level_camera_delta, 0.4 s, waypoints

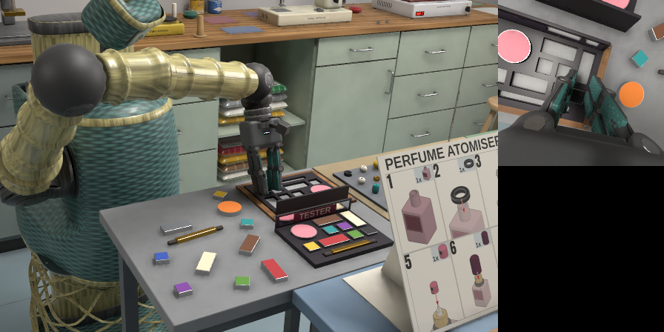R 70 602 1215, 18 94 -30, -87 1 -49, 25. Camera 641, 2 42 91, 100 -5 0

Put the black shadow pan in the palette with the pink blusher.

R500500500500500500515
